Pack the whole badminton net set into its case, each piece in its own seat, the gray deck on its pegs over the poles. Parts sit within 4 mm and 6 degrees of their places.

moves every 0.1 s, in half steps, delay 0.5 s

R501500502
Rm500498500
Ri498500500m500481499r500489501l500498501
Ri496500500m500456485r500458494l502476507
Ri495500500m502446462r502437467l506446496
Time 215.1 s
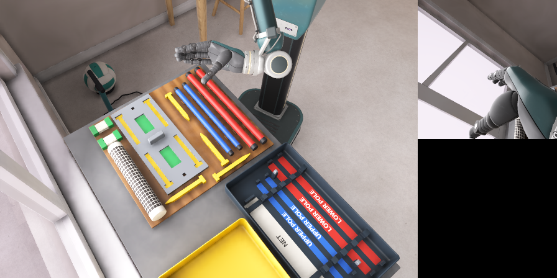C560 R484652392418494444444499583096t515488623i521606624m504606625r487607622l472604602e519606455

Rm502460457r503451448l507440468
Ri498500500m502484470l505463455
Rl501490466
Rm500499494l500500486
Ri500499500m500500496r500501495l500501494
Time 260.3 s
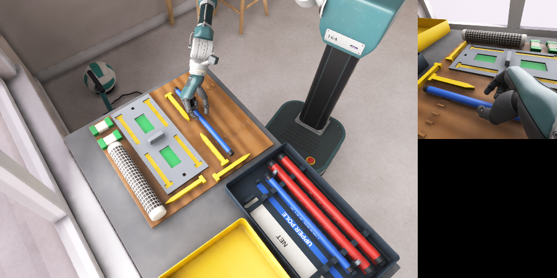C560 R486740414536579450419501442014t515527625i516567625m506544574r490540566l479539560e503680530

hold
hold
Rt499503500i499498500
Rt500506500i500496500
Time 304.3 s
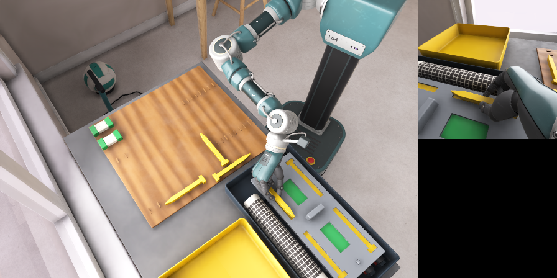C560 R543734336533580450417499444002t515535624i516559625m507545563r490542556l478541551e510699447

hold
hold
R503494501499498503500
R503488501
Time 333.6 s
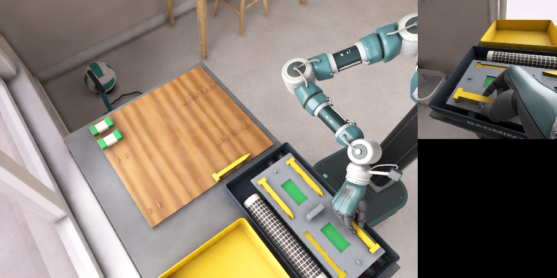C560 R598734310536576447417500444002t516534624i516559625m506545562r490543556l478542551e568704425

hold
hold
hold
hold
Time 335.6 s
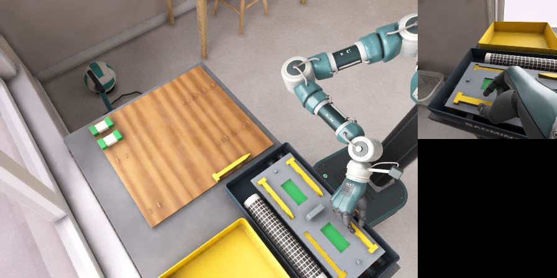C560 R595729312534577445415500448010t516529624i516564625m506544564r490542558l478541552e566700429

R415498565496556500500m500500502l500500502e506506536
R415500565496556500500m500500502r500500502e506506531
R416500567497556499500m500500502r500499501l501500501e506506527
R414500568497556502500m500500502e504504520
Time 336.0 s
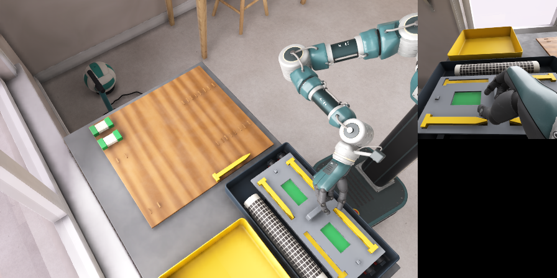C560 R577725325516576437403501476012t515528624i515566625m507544569r490541564l478540557e566700440

R416502567497556502500m500500502l501499501e504504516
R418504566497556502500e503504510
R418508566498556501500e503504505
R417514564499554503500e503508498
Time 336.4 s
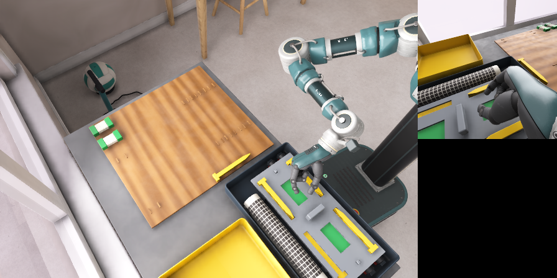C560 R558725339490573433401501515012t515528624i515566625m507543572r490541566l478540559e567701447

R417522560499552503500e503510494
R427536554499544503500e504514495
R438548546498534501500e506516499
R461550529498520501500e508518502
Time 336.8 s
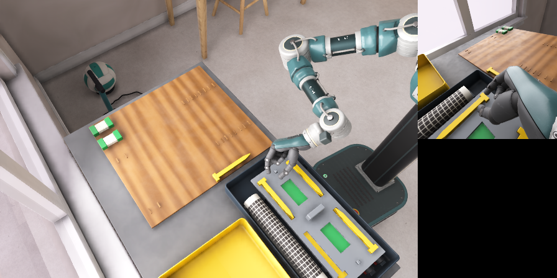C560 R539725353464572440414501552012t515528624i515566625m507543574r490540566l479539560e568702449

R483544514499510503500e507516501
R497530504
hold
R502502499
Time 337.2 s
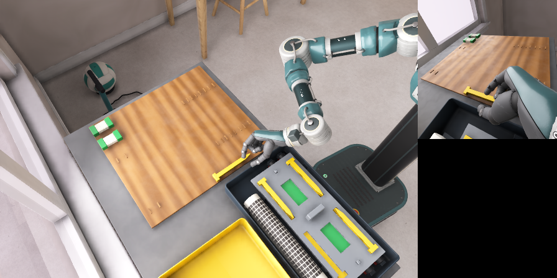C560 R522731366446571455437500577012t515528624i515566625m507543574r490540566l479539560e569705449

hold
hold
R502510499
R503520498
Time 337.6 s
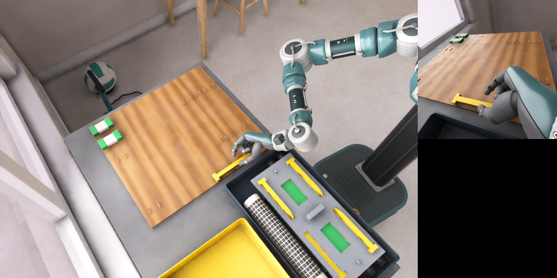C560 R517739369442570458442500581012t515528624i515566625m507543574r490540566l479539560e570707449

R503524498
R502518499
R502516499
R502512499
hold
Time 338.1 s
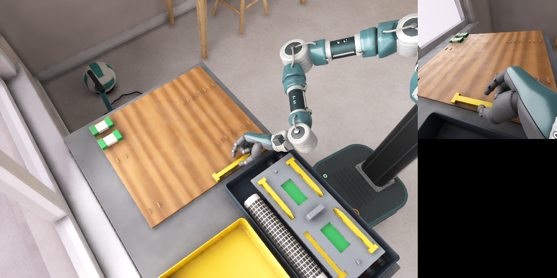C560 R517741369442570458442500581012t515528624i515566625m507543574r490540566l479539560e571708449

hold
Rt500502500i500499500
Rt500504500i500497500
R503498501500500500500
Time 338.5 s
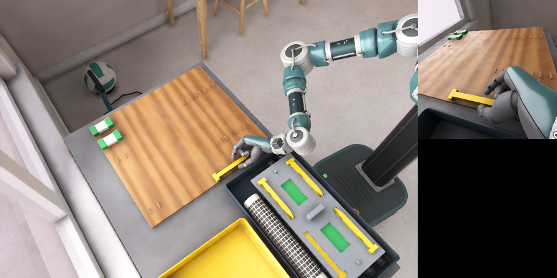C560 R517745369442570458442500581012t515528624i515566625m507543574r490540566l479539560e571710449

Rt499504500i500496500
R502498499500500500500t499504500i500496500
Ri500496500
Rt500504500i500496500
Rt500502499i500498499
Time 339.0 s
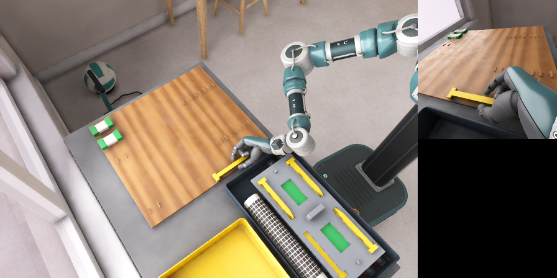C560 R517745369442570458442500581008t516531624i515565625m507543574r490540566l479539560e571710449

Rt501506498i501494498m500500498r500501498l500501498
Rt501509497i501491497m500500497r500500497l500500497
R504496500m500500497l501500497
R504484500t501509497m500500497r500500497l501500497
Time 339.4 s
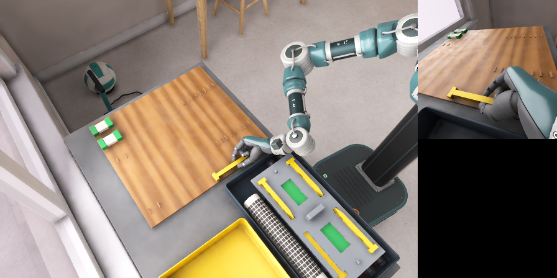C560 R517745369442570459442500581003t515534625i515561626m507543574r490540566l479539560e571710449

R502468499m500500497r500500497
R503444498m500500497l500500498e489476501
R507430492500496500500m500500497r499500497l500500498e486470499
R525428470500486500500e486472492
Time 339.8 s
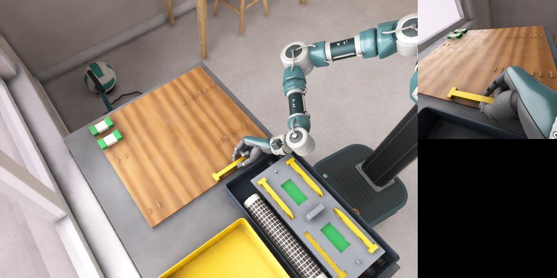C560 R517745369442570458442500581002t515535624i516560625m507543572r491540563l479539557e571710449

R544440443500472500500m500500497r500501497l500501498e489480488
R557458425500456500500e492486490
R560474419501444502500m500500497l500501498e496488500
R562486418500440500500e497492504
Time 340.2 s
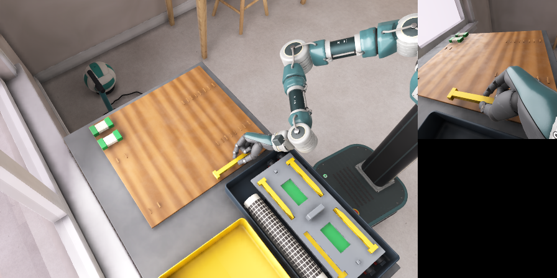C560 R518735368443570458441500581001t515535624i516560625m507544568r490540560l479539554e570705449

R561490416498438501500m500501498r499501499l500501499e497492504
R562494413498438501500e497494499
R562496413498438501500e496492493
R562498410500436500500r500502499e495492487
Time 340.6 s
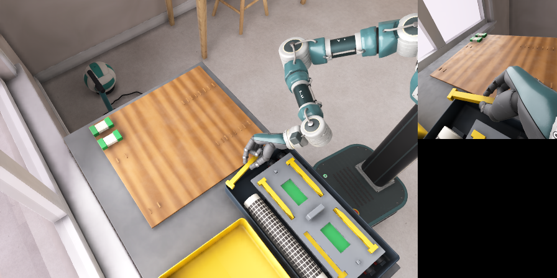C560 R528726354456570444421500562001t515535624i516560625m507544565r491541557l479540552e568702447

R561500411500436500500e494490481
R561500411500438500500e492488473
R562502410497438499500e491484464
R561504409497438499500e490478453
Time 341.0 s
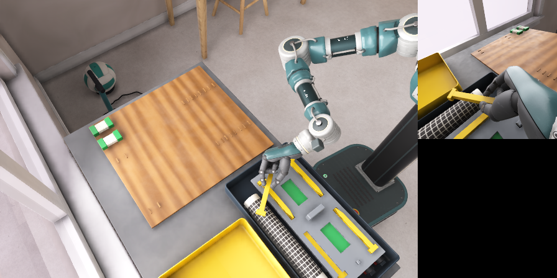C560 R541725337484570430403501523002t515535624i516560625m507545563r490541557l478541551e567701446

R560506410500440500500
R556510416500450500500
R551514426500462500500
R538520445500478500500
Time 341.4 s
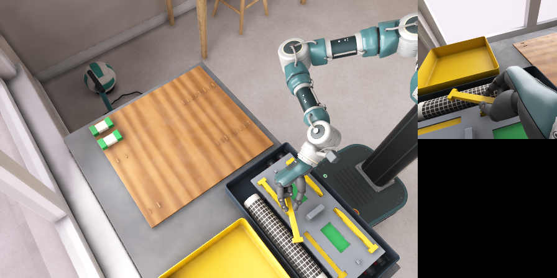C560 R555725318516570430402501479002t515535624i516560625m507545563r490543556l478541551e565698439

R526524465500490500500
R514520483
R506510494
R502502499498500501500
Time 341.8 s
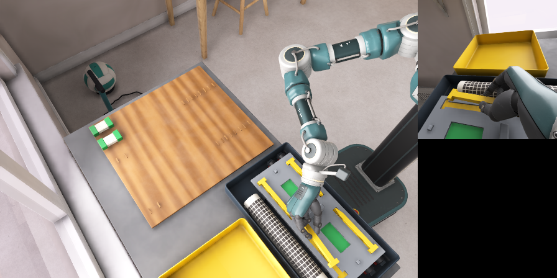C560 R567727302540569440416501446002t515535624i516560625m507545563r490543556l478541551e564694427

hold
hold
hold
R503504501498502501500
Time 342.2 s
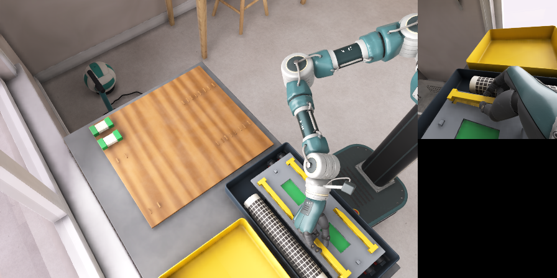C560 R570731297543569442418502442002t515535624i516560625m507545563r490543556l478541551e565696422

R504508503497502502500
R504512503497502502500
R504510503495502503500
R504510500
R504512500498502501500e502508503
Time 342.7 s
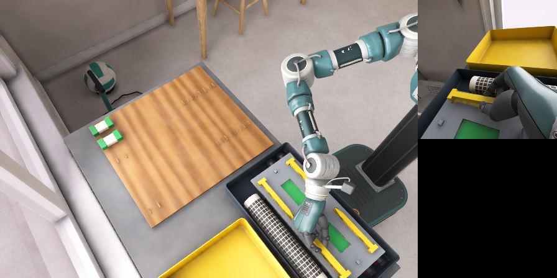C560 R570731297542569441418501442002t515535624i516560625m507545563r490543556l478541551e566697423

R502510499
R503510501t501508498i502491497
hold
hold
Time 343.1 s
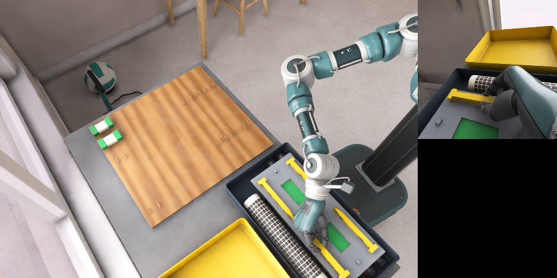C560 R571733298540568439418498443002t515535624i516560625m507545563r490543556l478541551e567701424

hold
hold
R502502499t500506498i501493498
R502504499t500502499i500498499
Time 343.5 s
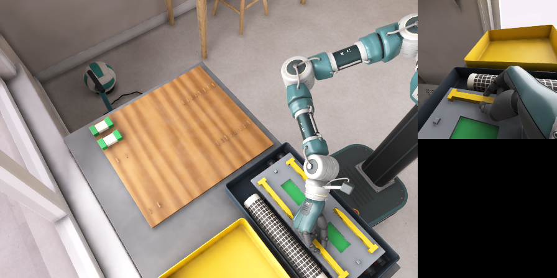C560 R571735298540568438417497444002t516536624i516560625m507545563r490543556l478541551e567701424

R503502498t500499500i500501500
R503498498i500501500
R503486498t499498500i500501500
R503468498t499497500i500502500
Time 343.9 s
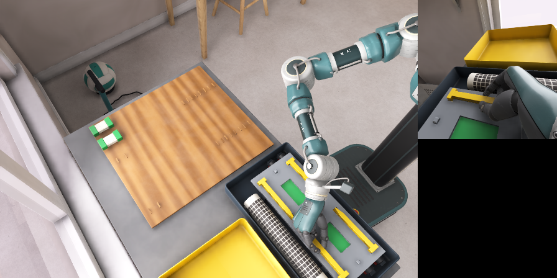C560 R571736298540568438417498444002t516535624i516560625m507545563r490543556l478541551e567701424

R503444501t500496500i500503500
R503428501t499495500i499502500m500499505r500499502l501498502e487458501
R503428501i499502500m499499506r500498506l500498505e486452499
R503438498m499500506r500499504l500498505
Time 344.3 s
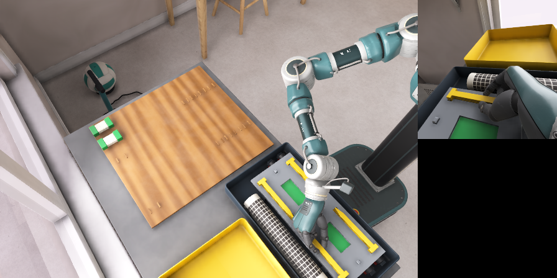C560 R571736298540568438417498444004t516534624i516562625m507545563r490543556l478541551e567701424

R503464498m500500502r500499502
Rm500500502r500498504l501500502
Rm500500502l501500502
Rt500499501m500500502
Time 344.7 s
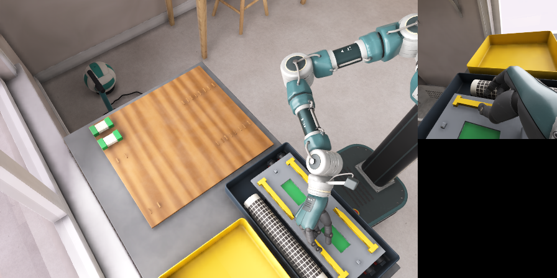C560 R571724298540568438417497444010t515530624i516565625m507544566r490542557l479540552e564693424

Rm500500502r500500502l500500502
Rm500500502 B502495504
Rm500500502r500501501 B507485511
Rm500500502r500501501 B513473520
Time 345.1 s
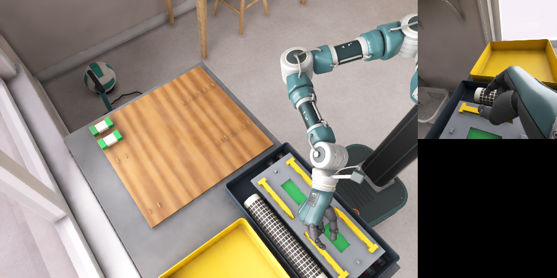C560 R571718298540568438417498444011t515528624i515566625m506544570r490540563l479539557e564691424

B518463527
B521455533
B524449537
B527445541
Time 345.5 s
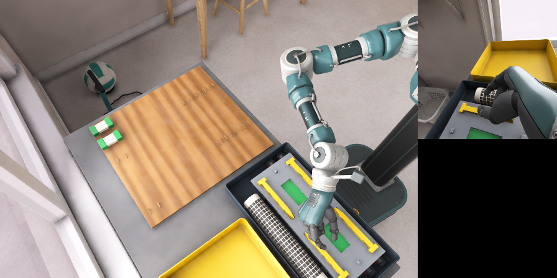C560 R571718297540568439418497443012t515527625i515566625m506543573r490540566l479539559e562691424

B528443542
B528444542
B526447540
B523452536
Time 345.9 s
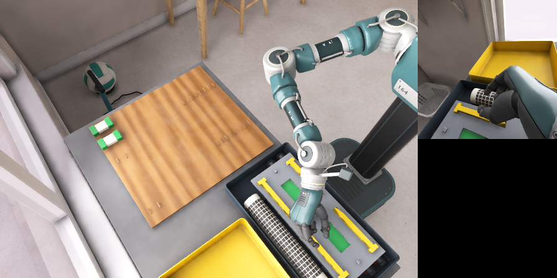C560 R565718300546568442423498436012t515527625i515566625m507543574r490540566l479539559e545691425

B520459531
B516467524
B511477517
B505488509
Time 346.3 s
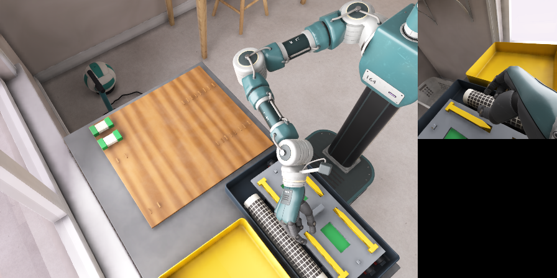C560 R556718302552568448431498427012t515527625i515566625m507543574r490540566l479539559e522691423

hold
hold
hold
hold
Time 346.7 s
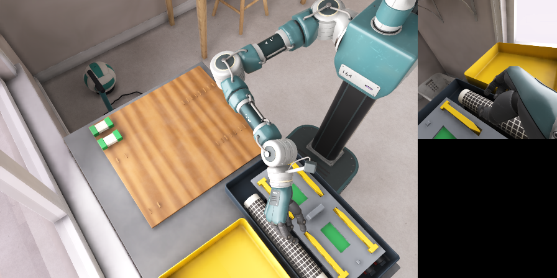C560 R551718302556568452437498422012t515527625i515566625m507543574r490540566l479539559e508691421

hold
hold
hold
R501500502
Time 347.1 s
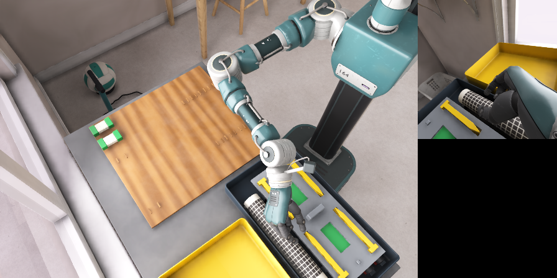C560 R552718302556568453437497422012t515527625i515566625m507543574r490540566l479539559e508691421

R486500512t500495500i499506500
R466500526500502500500t500489500i499511500
R443502541500506500500i500510500
R428502551500510500500
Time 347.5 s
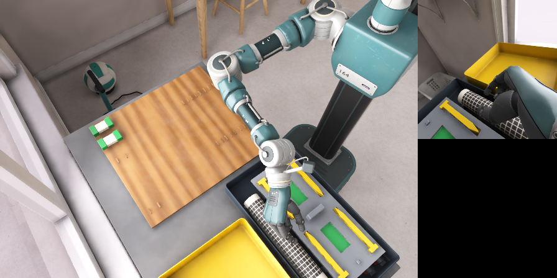C560 R551718303556568453437498422012t515527625i515566625m507543574r490540566l479539559e508691421

R418504559500518500500e477494574
R414504564500524500500
R412504565500530500500
R412504565502534499500
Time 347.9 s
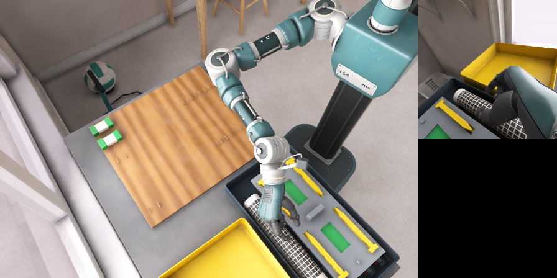C560 R545718307556568452436498423026t515519625i515575625m507543574r490540566l479539559e505691427

R412504565503536501500e495502569
R412504565501536502500e497498565
R412504565500536500500e501500564
R414504564500538500500e503500558
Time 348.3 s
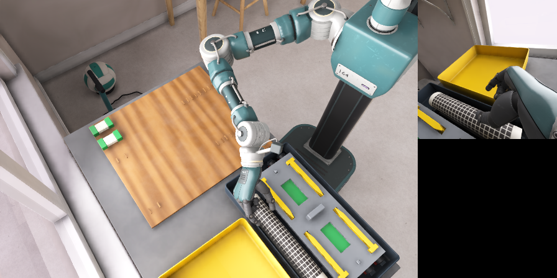C560 R526719320547567443425498434029t515517625i515577625m506543574r490540566l479539559e501691443

R414502564502538499500
R414502564502536499500
R412502565500536500500
R412504565501538502500
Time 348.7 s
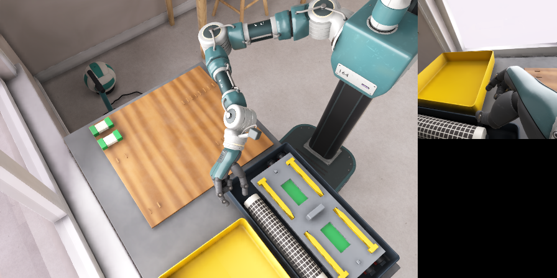C560 R507720333531568434410498456029t515517625i515577625m506543574r490540566l479539559e501691457

R413504562500538500500e504492537
R415504561502536499500e503488530
R413502562502536499500e504490528
R414502564502536499500e504496520
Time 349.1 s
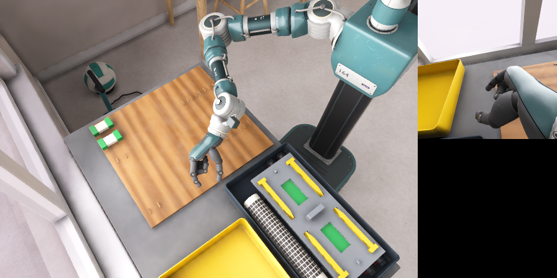C560 R488721346513568428402499480029t515517625i515577625m506543574r490540566l479539559e502691468

R413502562500538500500e503498514
R413502562500538500500e502496512
R413502562500538500500e501496506
R413502562500536500500e500500500
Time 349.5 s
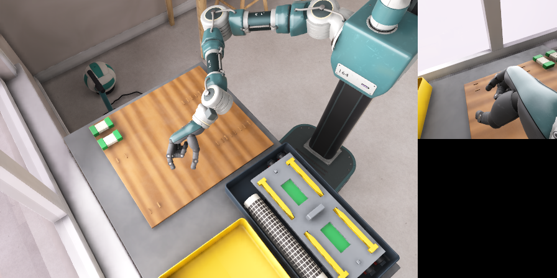C560 R469721359495569428400499506029t515517625i515577625m506543574r490540566l479539559e503689474

R412504560502536499500e500504496
R412506560502538499500e498500492
R414508559500538500500
R414508559500538500500
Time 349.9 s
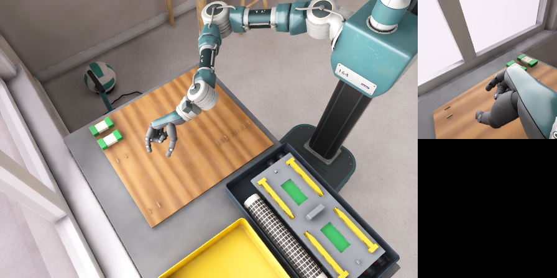C560 R450722372476569432405500532029t515517625i515577625m506543574r490540566l479539559e503689477

R414510559500536500500
R414514559500536500500
R415518561500532500500e493504463
R416524558500528500500e492502456
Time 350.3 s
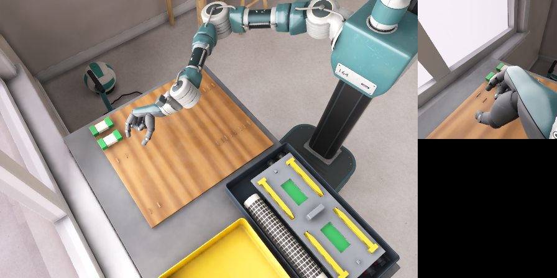C560 R431724384460570440417500556029t515517625i515577625m506543574r490540566l479539559e503689475

R423532554501522502500
R436540545501514502500
R457542530
R477538517500502500500
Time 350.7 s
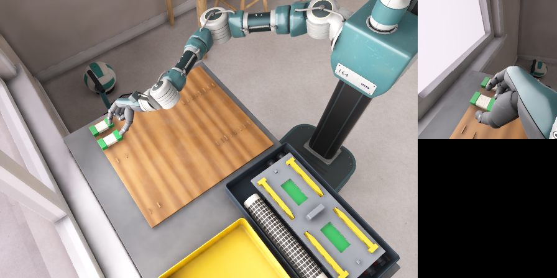C560 R412727397447570452433501574029t515517625i515577625m506543574r490540566l479539559e502690469

R494524506
R501510502
R504502500
hold
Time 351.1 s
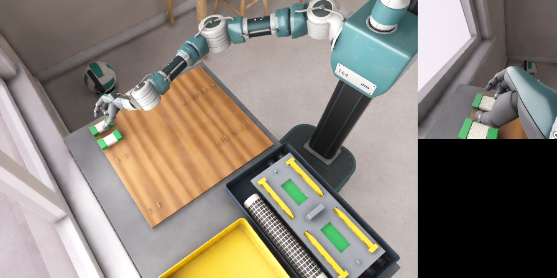C560 R397735407442570458442500581029t515517625i515577625m506543574r490540566l479539559e501692462

hold
hold
hold
hold
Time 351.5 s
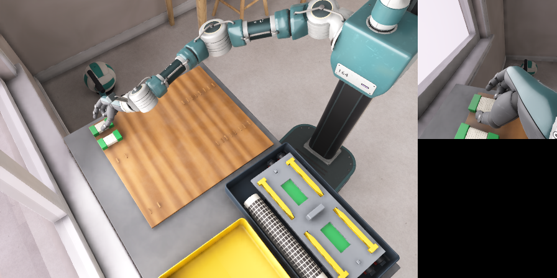C560 R396739408442570458442500581029t515517625i515577625m506543574r490540566l479539559e502694461

R504494500
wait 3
R503508501500502500500
R503520501
R502524499
R503520501
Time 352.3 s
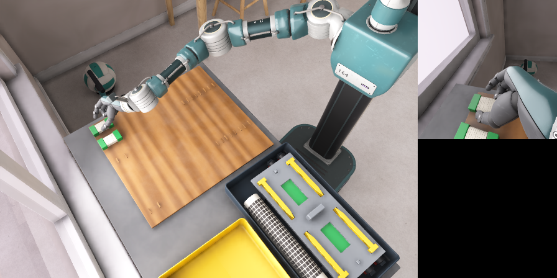C560 R396738408442570458442500581029t515517625i515577625m506543574r490540566l479539559e502694461

R503514501
R504510500
R503504498
hold
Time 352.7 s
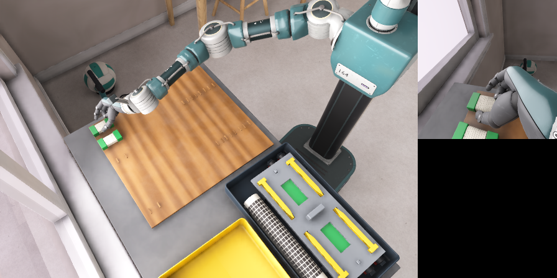C560 R396742408442570459442500582029t515517625i515577625m506543574r490540566l479539559e502695460

hold
hold
Rt500508500i500495500
hold
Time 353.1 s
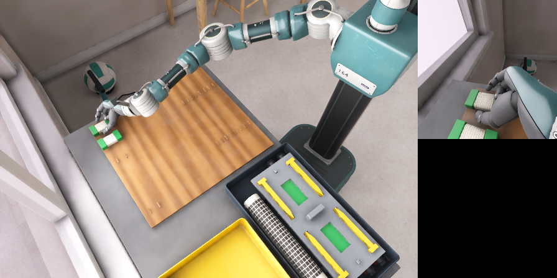C560 R396744408442570459442500582029t515517625i515577625m506543574r490540566l479539559e502696459

Rt500507500i500495500
Rt500506500i500495500
Rt500502500i500498500
Rt501506498i501494499m500500499r500500499
Rt501510497i501490498m500500497r500500497l501500497
hold
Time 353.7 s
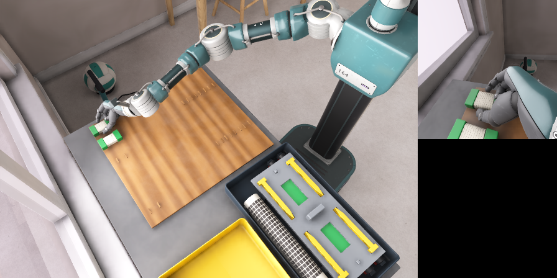C560 R396744408442570459442500582020t515523625i515573625m506543574r490540566l479539559e502696459

R504488500t501510498i501489498m500500497r500500497
R504472500m500500497r500500497l501500497
R514448497m500500497r500500497
R531430490500496500500m500500497r500500497e495472532
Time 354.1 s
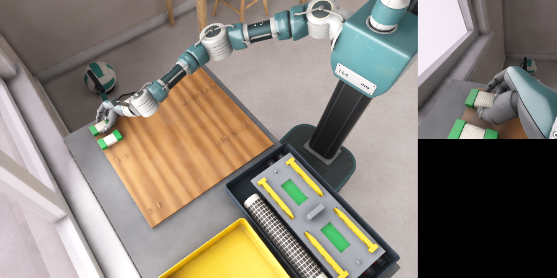C560 R396744408442570459442500582018t515525624i515572626m507543573r490540565l479539559e502696459

R556426481501490502500m500500497r500500497l500500498e498470549
R579436470501482502500
R596452463500476500500m500500497r499501498l500501498
R603468459499470498500
